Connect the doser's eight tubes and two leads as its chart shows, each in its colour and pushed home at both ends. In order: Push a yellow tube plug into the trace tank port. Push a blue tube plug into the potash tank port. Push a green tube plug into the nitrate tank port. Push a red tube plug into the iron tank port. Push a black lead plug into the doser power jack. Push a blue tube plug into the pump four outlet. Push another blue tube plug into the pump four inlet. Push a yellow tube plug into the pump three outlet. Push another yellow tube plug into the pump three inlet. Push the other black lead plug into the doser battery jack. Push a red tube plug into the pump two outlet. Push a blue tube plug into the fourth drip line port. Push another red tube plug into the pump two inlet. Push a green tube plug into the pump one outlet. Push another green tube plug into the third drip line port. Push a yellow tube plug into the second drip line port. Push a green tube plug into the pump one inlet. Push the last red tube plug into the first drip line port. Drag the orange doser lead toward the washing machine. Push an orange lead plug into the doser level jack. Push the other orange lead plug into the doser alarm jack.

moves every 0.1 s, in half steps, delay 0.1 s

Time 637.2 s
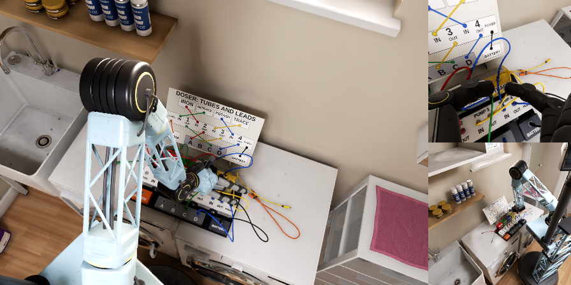C562 R518792375550572548569499428015t500479658i530625657m500518660r470625657e462629345

R561472488484482516500
R554476489486484513500
R545480493489486512500
R542482494489488512500
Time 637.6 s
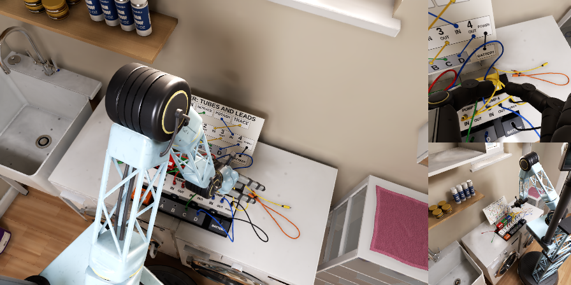C562 R528788373539580546577499436015t500479658i530625657m500518660r470625657e475621334

R547480494487488511500
R543480492487488511500
R537482495490490510500
R532486495491490509500
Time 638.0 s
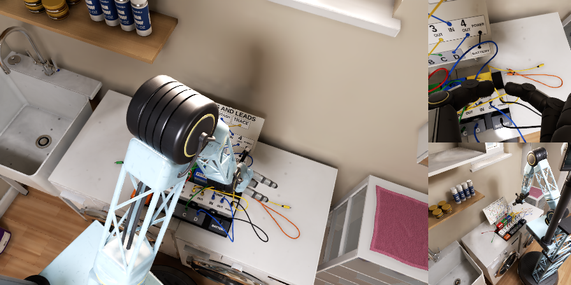C562 R537784371529586541582499442015t500479658i530625657m500518660r470625657e486615321

R528488495492492507500
R525490496493492505500
R526490498493492505500
R527490497492492507500
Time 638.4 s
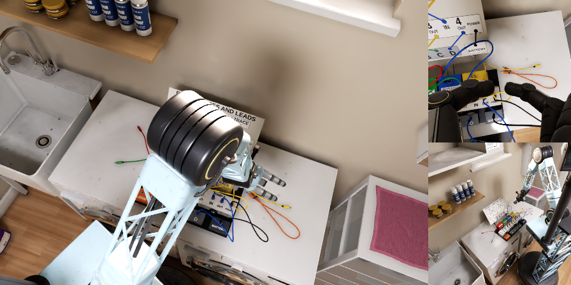C562 R543781370524590537585499448015t500479658i530625657m500518660r470625657e496613312

R528488495492492507500
R528488495493492505500
R527488497494492506500
R530488499492492507500
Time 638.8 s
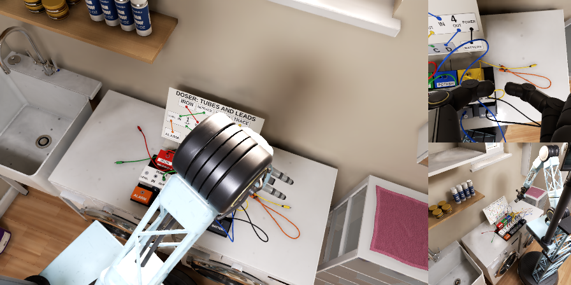C562 R549779369519593533588499453015t500479658i530625657m500518660r470625657e506613302

R539484499489490508500
R542482503487488507500
R542480503486486508500e545518463
R542482503486486508500e537518479
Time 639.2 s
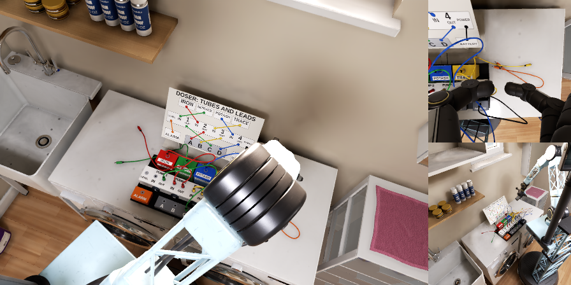C562 R557775369513596526591499459015t500479658i530625657m500518660r470625657e517616291

R544480504486488508500e528518490
R560474511482484508500e528524507
R579464523474476510500e539540520
R579462526472474510500e542546528
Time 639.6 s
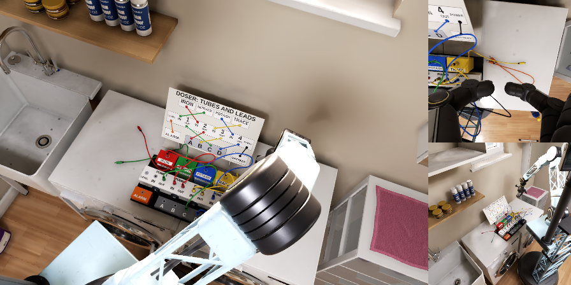C562 R568770370505599515595500470015t500479658i530625657m500518660r470625657e524620288

R566472521476480507500e534542530
R540482511485488503500e519528524
R516492504e507512513
Re500502504
